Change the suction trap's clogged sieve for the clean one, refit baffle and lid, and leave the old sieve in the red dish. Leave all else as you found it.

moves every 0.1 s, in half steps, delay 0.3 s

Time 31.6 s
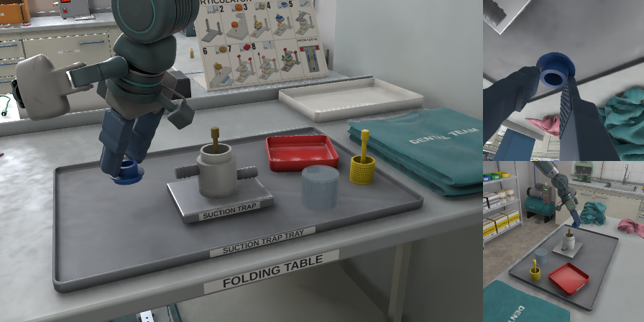C524 R449570403462589524447500415030e540453351

R503522498
R504506500
hold
hold
hold
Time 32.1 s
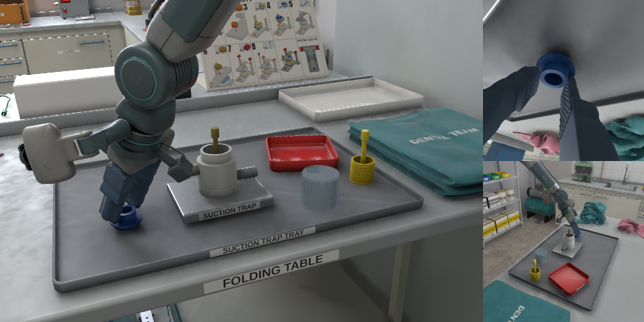C524 R447586402461589523450500413030e535464353

hold
hold
hold
R503496501500500500512
hold
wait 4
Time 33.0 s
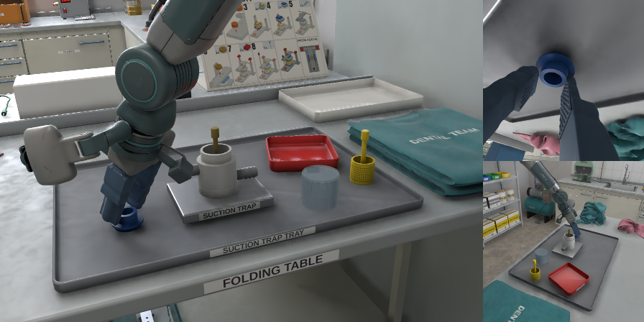C524 R447586402461589523450500413040e535464353

R501478494500500500489
R500456493
R505424497498502501500
R518406502498506501500
R535396513500510500500
R552404518500512500500
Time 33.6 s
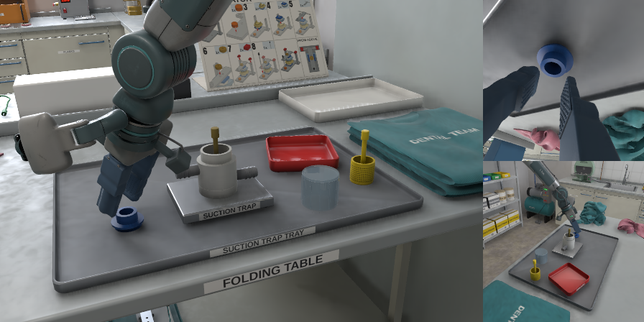C524 R447581401461589523450500413032e536461353

R572420527500512500500
R588438533499512498500
R598456537499512498500
R602470539499512498500
R603484538500510500500
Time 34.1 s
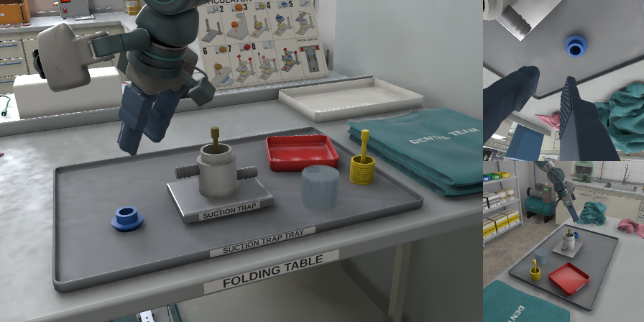C524 R459558406462589526442500418032e547443350

R595492536502510499500
R575498528
R550498518
R524498508
R508498502
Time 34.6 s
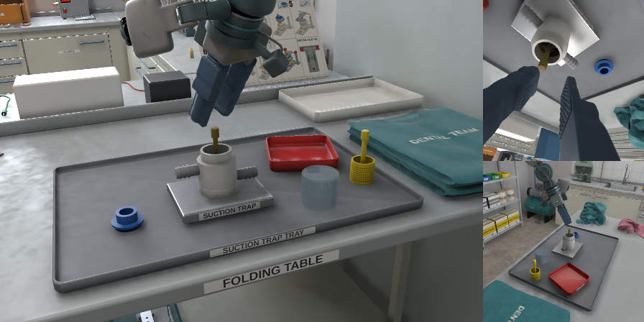C524 R484553415465589530435500424032e560431352

hold
hold
R498514504
R492530510
R485546514
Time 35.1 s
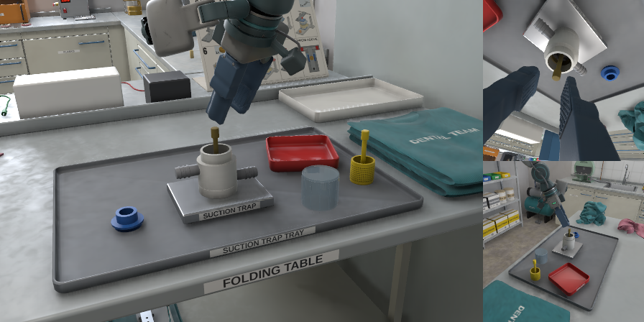C524 R488553417466589530435500424032e563430354

R485548517
R493538514
R499520513
hold
R503500501
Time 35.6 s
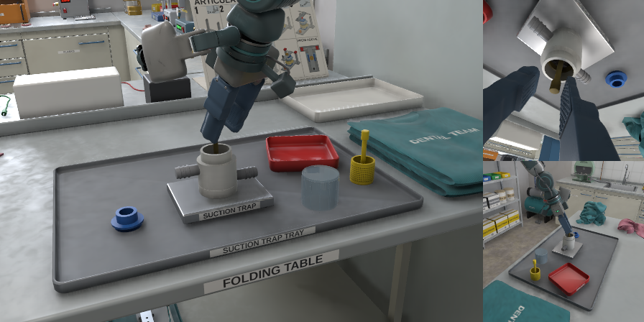C524 R485563420466589530435500424032e559436358

hold
R503498501500502500468
R503496501
hold
hold
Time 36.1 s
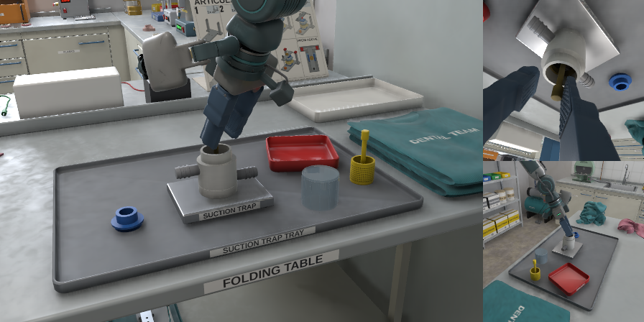C524 R484565422466589530435500424032e557439359

hold
hold
hold
hold
R502480499
R502458499
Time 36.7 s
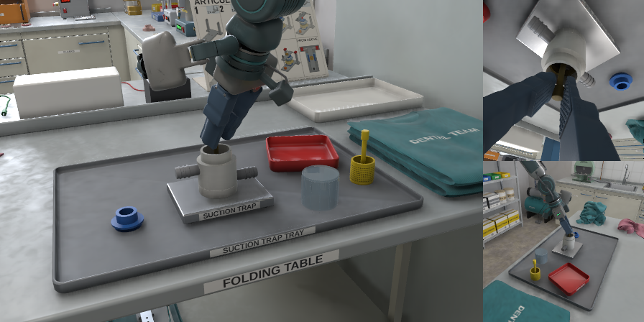C524 R484565422466589530434500425011e557439359

R503430498
R506416501
R514422510
R525442524500502500500
R546468549500508500500
R561486568500514500500
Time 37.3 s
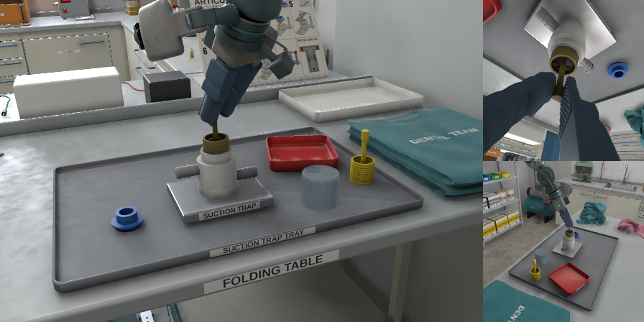C524 R485553422466589530434500425011e562432356

R573498579500516500500
R577504581500516500500
R578508580500518500500
R574514578500518500500
R571526576502518499500
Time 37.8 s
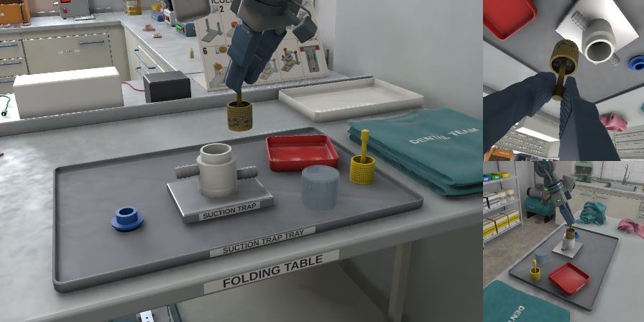C524 R496546435468589532428500430011e569430359

R568538572502516499500
R558552560502516499500
R545560547503514501500
R526554526503510501500
R511538510
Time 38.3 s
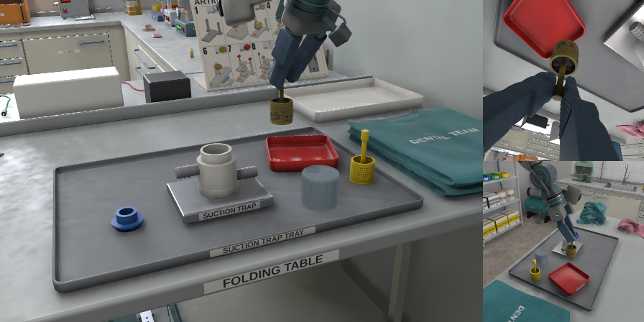C524 R514552455474589536419500442011e574435370

R503518498
hold
hold
hold
hold
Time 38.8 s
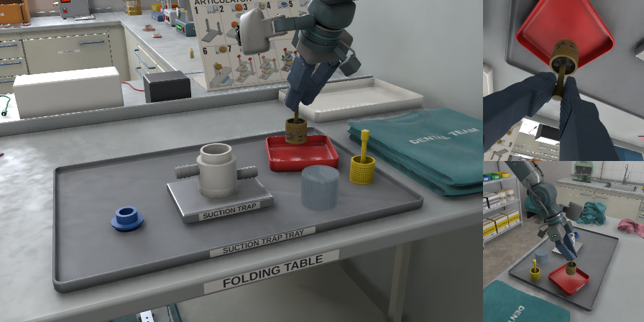C524 R521564462476589539415500448011e574442377

hold
R500498496
hold
R498498497
hold
R501496497
hold
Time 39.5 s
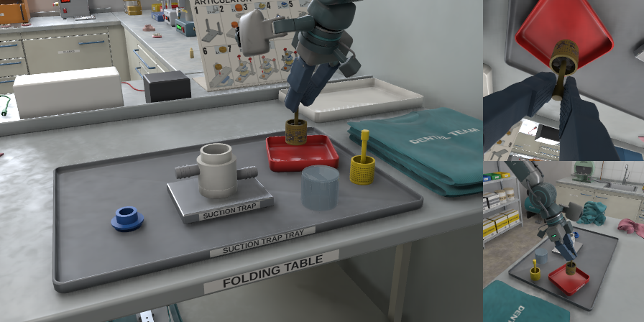C524 R521564462476589539415500448011e574442377

R501504497
R501516497
R499528498
R502532499
R502526499
R502518496
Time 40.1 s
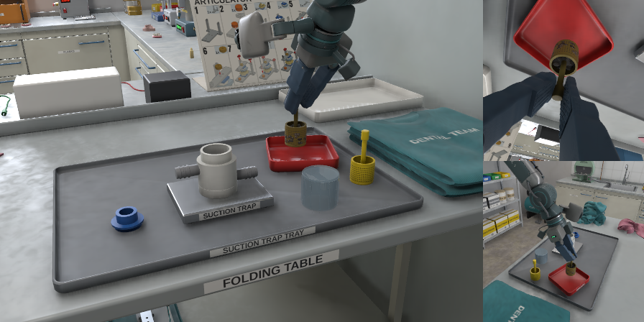C524 R520566462476589539415500448011e573443378

R501508497
R501502497
hold
hold
hold
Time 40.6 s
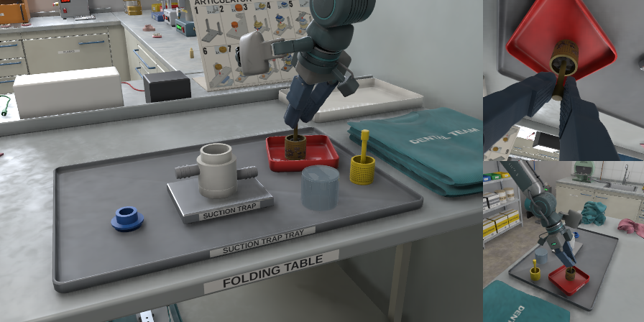C524 R520572462476589539415500448011e572447380

R501496497500500500513
hold
hold
hold
hold
hold
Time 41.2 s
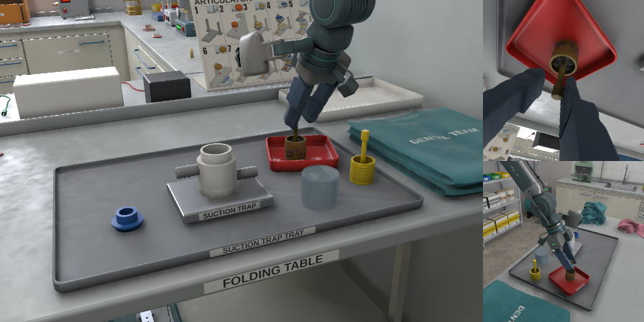C524 R520572462476589539415500448024e572447380

R498478497
R496458493500500500508
R502440489
R516442477497502499500
R542456458493504497500
R567480435491504494500
R580494422491506494500
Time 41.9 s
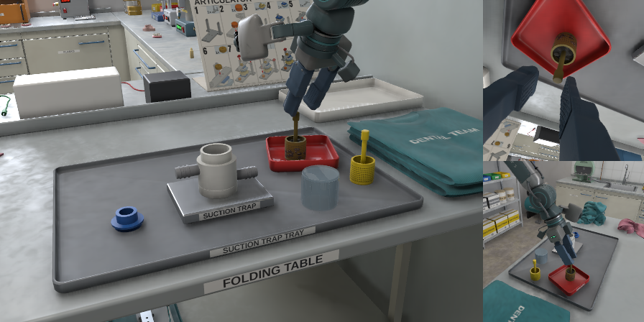C524 R520564461476589539415500448032e573442377

R584500417490506495500
R583502418488506493500
R577504424488506493500
R558504443492504495500
R540504462
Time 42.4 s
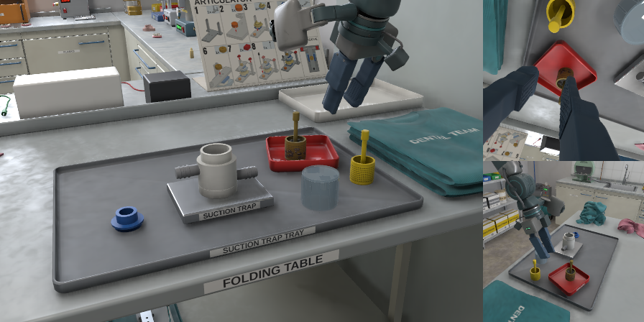C524 R538560443481592533413500452032e581430369

R519502481
R508502490
R501498497499500498500
hold
hold
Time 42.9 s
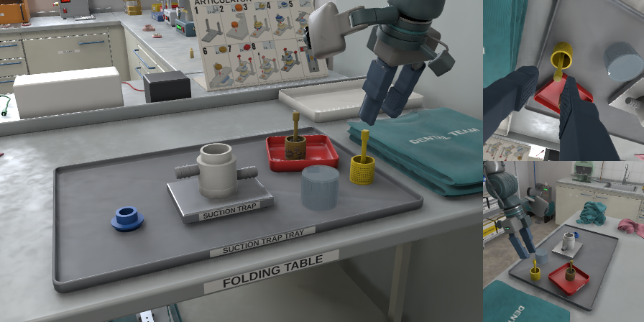C524 R549561433484594530411500454032e587424364

R497514502
R490534507
R489550512
R493550514
R499538513
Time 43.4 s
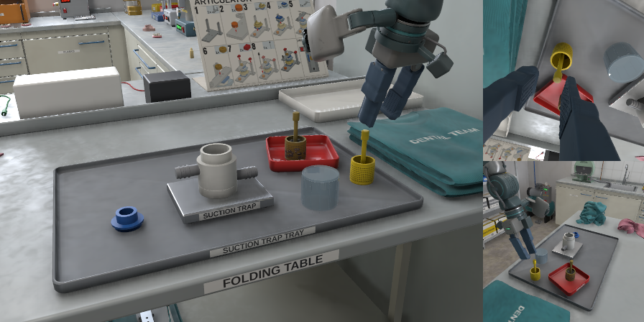C524 R549563433485594529411500454032e586424365

R504522509
hold
hold
hold
R501498497500500500468
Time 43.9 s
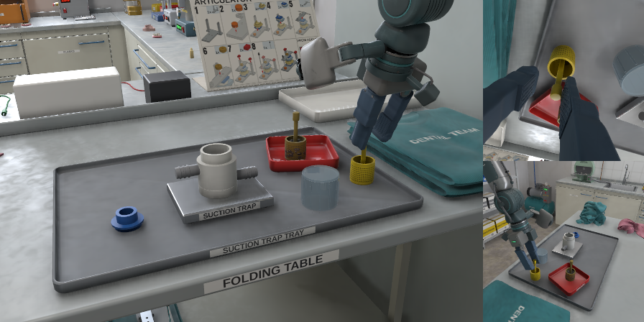C524 R547573437485595529411500454032e582432372

hold
hold
hold
hold
hold
hold
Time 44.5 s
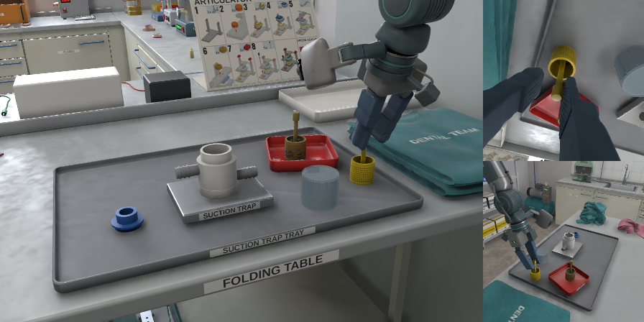C524 R547574437485594529411500454026e582432372

hold
R501478497
R498456497
R484428494500494500500
R464416488500488500500
R436418482500484500500
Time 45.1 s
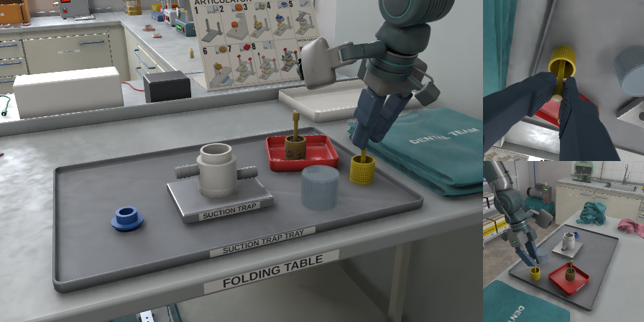C524 R547573437485595529411500454011e583432372

R417432478498484501500
R400448474498482501500
R394460473498480501500
R391472471498480501500
R391480471499482503500
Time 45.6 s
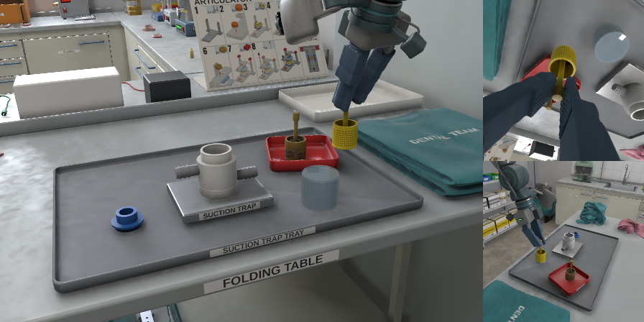C524 R536554434482595527416500445011e583424361

R391486471499482503500
R391490471499482503500
R393492471499482503500
R402496473501484502500
R426496479501490502500
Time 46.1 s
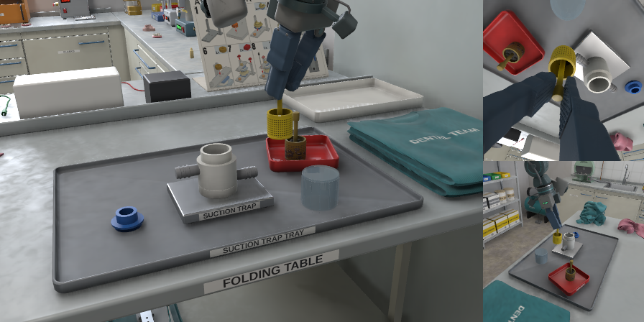C524 R508548427478595523426499432011e572426357

R452496486
R480496494499498503500
hold
hold
hold
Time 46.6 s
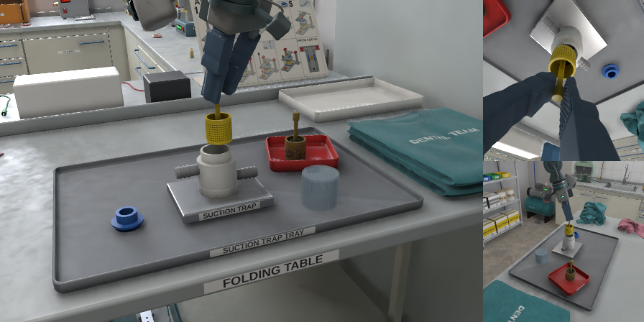C524 R485547421475595521434499425011e562432356

hold
hold
R504496500
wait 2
R504498500
hold
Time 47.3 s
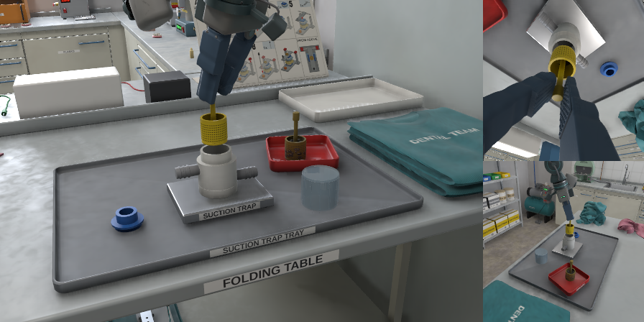C524 R484547421474595520435498424011e562433356

hold
R502498499
R502500499
R503502501
R503504501
R502508499
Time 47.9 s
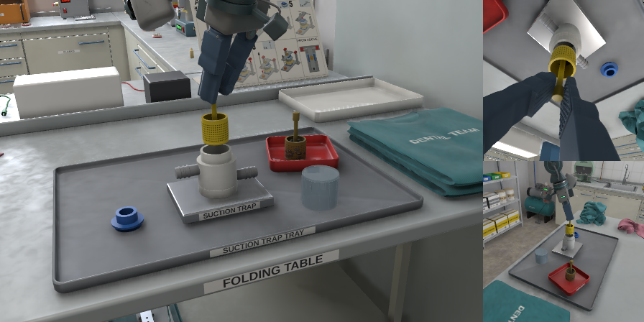C524 R485547421474595520435498424011e562433356

R502508499
R502508499
R503506498
R503508498
R502508499
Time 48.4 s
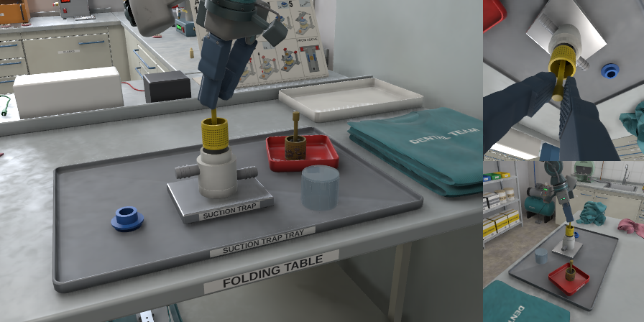C524 R485550422474595520435498424011e561434357

R503508501
R503506501
R503504498
R503502498
hold
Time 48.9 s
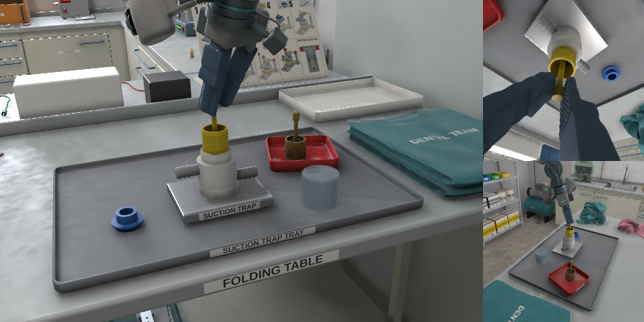C524 R485552422474595520435498424011e560435358

hold
hold
R502510499
R502522499
R502534499
R502534499
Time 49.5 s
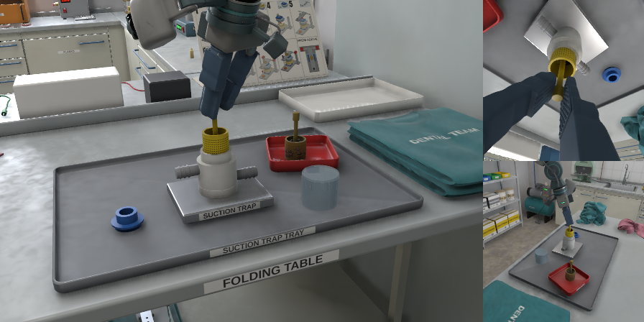C524 R485553422474595520435498424011e560435358

R503534498
R502530499
R504522500
R504514500
R503504501
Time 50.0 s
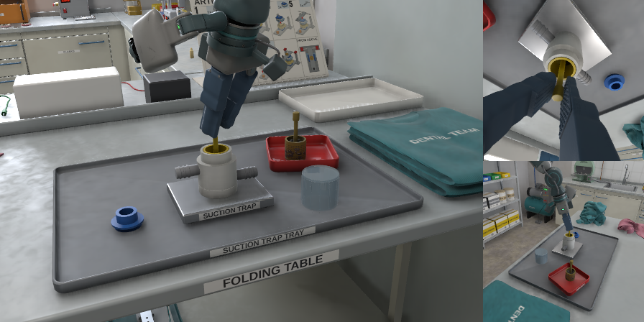C524 R485562422474595520435498424011e557439360

hold
hold
R502498499500500500513
hold
hold
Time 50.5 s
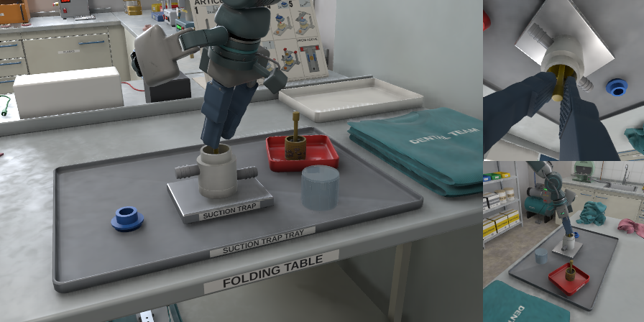C524 R485565422474595520435498424011e556441361

hold
hold
hold
R500478496
R497458492500500500526
R493440485
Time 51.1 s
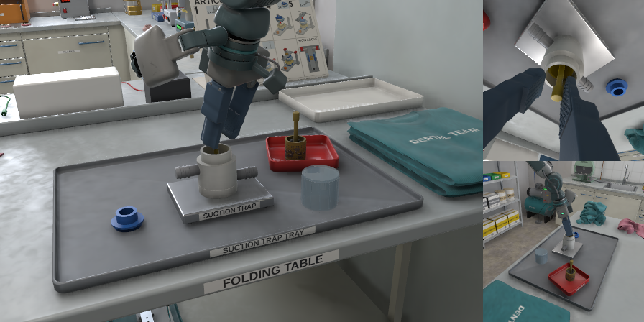C524 R485565422474595520435498424024e556441361

R488440477501498502500
R467456457502494503500
R446480432503490505500
R431504419506488506500
R424518420507488507500
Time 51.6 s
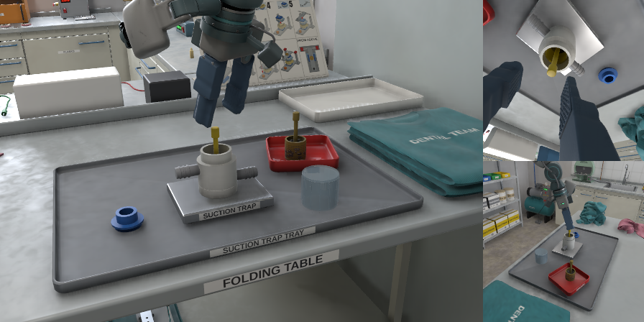C524 R482554418473594521435498424050e558436357

R422538431507488507500
R423554447505486508500
R433570470505486508500
R444574491505488508500
R463562502
